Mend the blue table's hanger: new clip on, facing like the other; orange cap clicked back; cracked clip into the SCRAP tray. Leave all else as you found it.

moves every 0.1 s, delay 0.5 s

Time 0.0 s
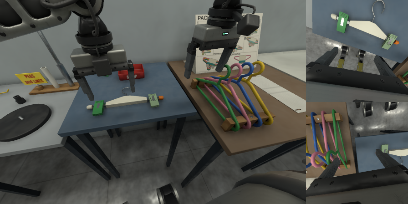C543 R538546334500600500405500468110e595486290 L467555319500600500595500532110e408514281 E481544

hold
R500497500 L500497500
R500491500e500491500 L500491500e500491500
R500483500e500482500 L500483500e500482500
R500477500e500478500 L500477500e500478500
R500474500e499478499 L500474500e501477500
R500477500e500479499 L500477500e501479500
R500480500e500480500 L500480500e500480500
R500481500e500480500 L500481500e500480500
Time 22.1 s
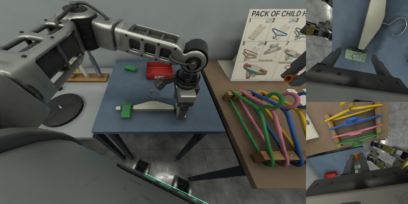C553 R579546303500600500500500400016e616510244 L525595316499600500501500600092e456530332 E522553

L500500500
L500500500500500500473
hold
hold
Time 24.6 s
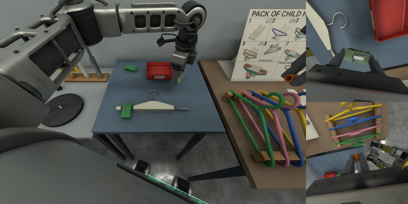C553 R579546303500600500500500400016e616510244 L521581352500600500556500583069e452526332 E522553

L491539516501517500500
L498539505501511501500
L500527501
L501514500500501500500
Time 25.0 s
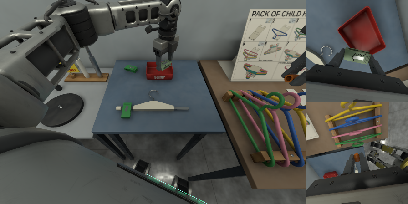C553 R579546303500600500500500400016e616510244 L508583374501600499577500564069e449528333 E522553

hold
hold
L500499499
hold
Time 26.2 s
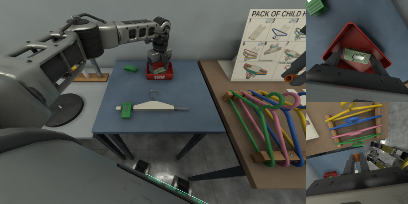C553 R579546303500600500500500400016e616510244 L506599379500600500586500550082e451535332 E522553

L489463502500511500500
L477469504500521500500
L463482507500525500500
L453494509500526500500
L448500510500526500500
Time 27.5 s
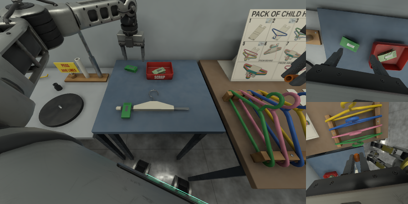C553 R579546303500600500500500400016e616510244 L471584385500600500598500482082e427528330 E522553

hold
hold
L500511502500501500510
L500521503500502500500
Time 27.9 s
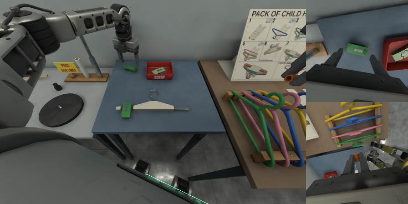C553 R579546303500600500500500400016e616510244 L466590386500600500593500464082e423531329 E522553

L500523502
L500518501
L500510500
L500503500
hold
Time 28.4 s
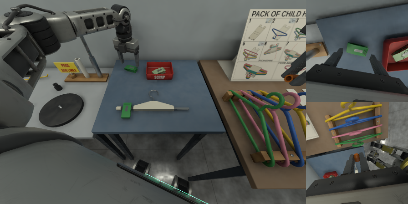C553 R579546303500600500500500400016e616510244 L466594387500600500593500463092e424533329 E522553

hold
L500500500500500500473
hold
hold
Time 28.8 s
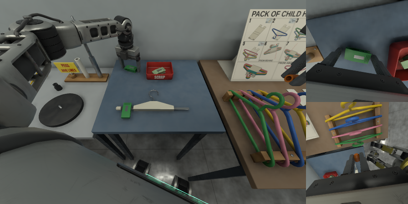C553 R579546303500600500500500400016e616510244 L466600387500600500593500462092e424535329 E522553

hold
L501490500500497500500
L501472499500492500494
L510467491500484500500
L525477477500476500500
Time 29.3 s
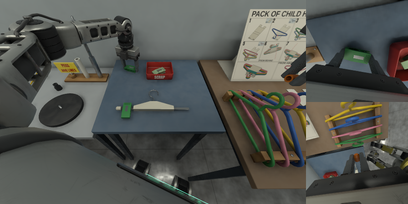C553 R579546303500600500500500400016e616510244 L466600387500600500593500462069e424535329 E522553

L536489467500472500500
L541495462500472500500
L543499460499473499500
L544500459499473499500e514498505
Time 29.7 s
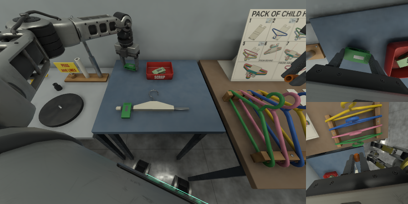C553 R579546303500600500500500400016e616510244 L467592387500600500596500471069e423531329 E522553

L543500460499472500500e519497505
L543500460500472500500e523498505
L543501460500472500500e526499505
L543500460500473499500
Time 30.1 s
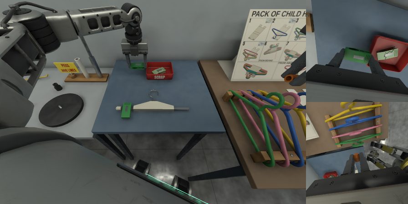C553 R579546303500600500500500400016e616510244 L483588372499600501599500511069e425530329 E522553

L543500460500473499500
L542500460499472500500
L542500461499472500500
L543500461500473500500
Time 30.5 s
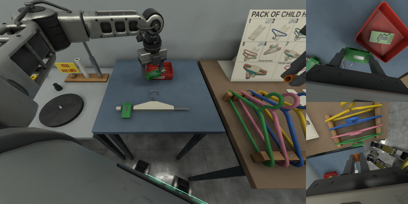C553 R579546303500600500500500400016e616510244 L499588356500600500589500546069e432529331 E522553

L543500460500472500500
L543500461500471499500
L534509468500472499500
L520524481500476500500
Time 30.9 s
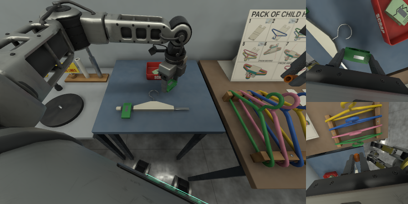C553 R579546303500600500500500400016e616510244 L520588336500600500559500581069e451529333 E522553

L509530492500484500500
L502525498500492499500
L500515500
L500506500500500500500
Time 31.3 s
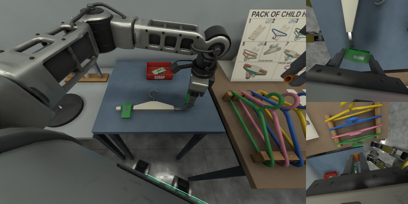C553 R579546303500600500500500400016e616510244 L539589319500600500521500598069e469531329 E522553

hold
hold
hold
hold
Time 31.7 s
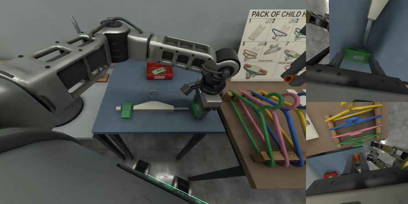C553 R579546303500600500500500400016e616510244 L543600316500600500500500600069e472536328 E522553

L495501500
L490501500
L488501501
L487501500
L482501500
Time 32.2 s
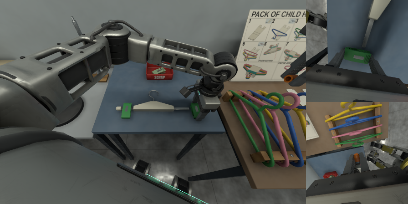C553 R579546303500600500500500400016e616510244 L543600316500600500500500600069e472536328 E522553

L476501500
L473501501e475494506
L475501500e477494505
L485501500e487500502
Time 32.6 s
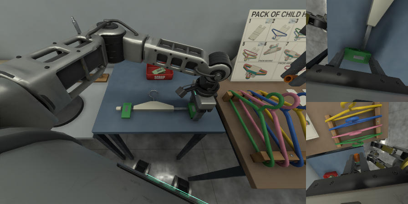C553 R579546303500600500500500400016e616510244 L539600316500600500500500600069e469536329 E522553

Le497502500
hold
hold
hold
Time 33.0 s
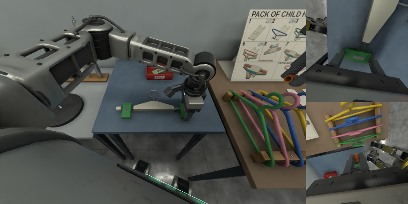C553 R579546303500600500500500400016e616510244 L528600316500600500500500600069e458534332 E522553

hold
L500501500500500500515
hold
hold
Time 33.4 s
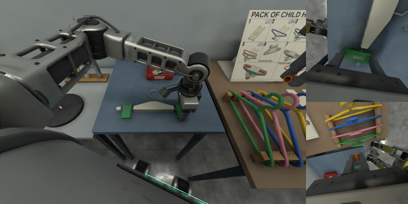C553 R579547303500600500500500400016e616510244 L527601316500600500500500600069e457535332 E522553

hold
R490501504 L499491501
R472503512 L498476501
R456504519 L486473502
R446505523 L467484503
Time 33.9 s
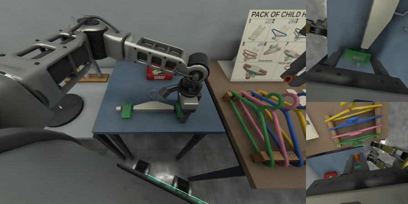C553 R579546303500600500500500400016e616510244 L527601315500600500500500600084e457535332 E522553

R444511524 L453494505
R446523522 L448498506
R457537517 L448499506
R473551511 L448500506
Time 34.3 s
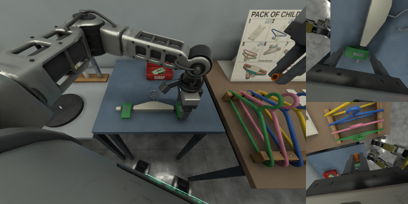C553 R568548308500600500500500400016e611509253 L524593316500600500500500600084e454531332 E522553

R486560505 L454505505
R493563501 L465514504
R497556500 L478519503
R498544500 L490521501e493506496
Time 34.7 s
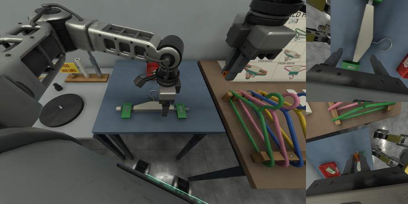C553 R546557317501600499500499400016e599510269 L502591318501600500500500600084e431530331 E522553

R499528500 L498516500e500504500
R500512500 Le502502501
Re501499499 L501501500500499500500
hold
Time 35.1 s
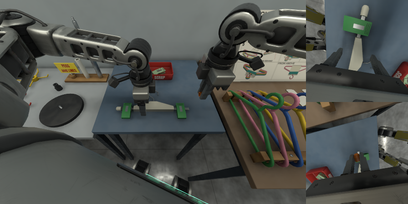C553 R541583318500600500500500400016e597523273 L487596320500600500500500600084e415532325 E522553

hold
R500513500 L500500500500500500460
R500525500 L500500500500500500460
R500525500 L500500500500500500460
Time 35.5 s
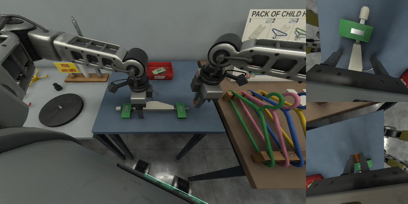C553 R541590318500600500500500400016e597526274 L486600320500600500500500600084e415533325 E522553

R500518500 L500500500500500500460
R500509500 L500500500500500500460
L500500500500500500490
L500500500500500500490
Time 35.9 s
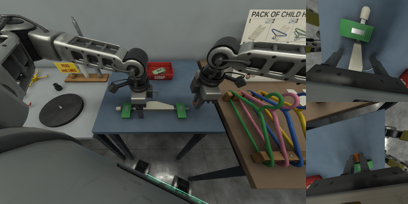C553 R541596318500600500500500400016e597529274 L486600320500600500500500600051e415533325 E522553

L500500500500500500490
hold
hold
hold
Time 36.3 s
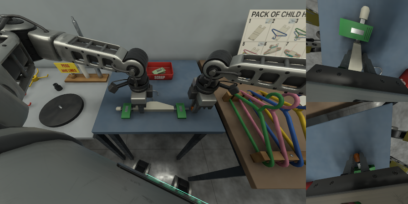C553 R541601318500600500500500400016e596531275 L486600320500600500500500600033e415533325 E522553

R497501500
R494501499
R492501499
R491501499
R491501500
R491501500
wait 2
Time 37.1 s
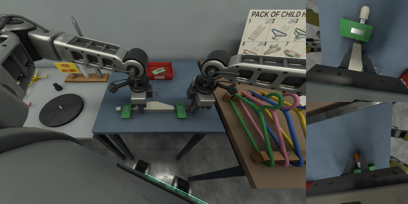C553 R539601318500600500500500400016e596531275 L486600320500600500500500600033e415533325 E522553

hold
R494501500
R488501500
R483501500
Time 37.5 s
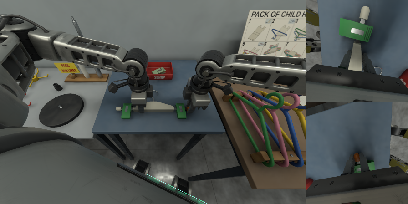C553 R536601318500600500500500400016e593531277 L486600320500600500500500600033e415533325 E522553

R480501500
R482501500
hold
hold
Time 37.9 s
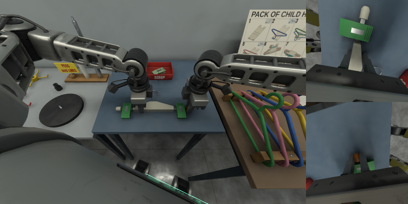C553 R535601318502600500499500400016e592531278 L485600320500600500499500600033e414533325 E522553

hold
R495500499
R503500499
R507500500
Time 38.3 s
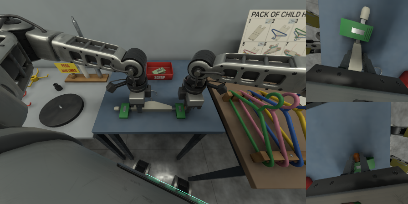C553 R533601318504600500499500400017e589531280 L484600321498600500499500600033e414533325 E522553

R507500500
R505500500
hold
hold
R502501501
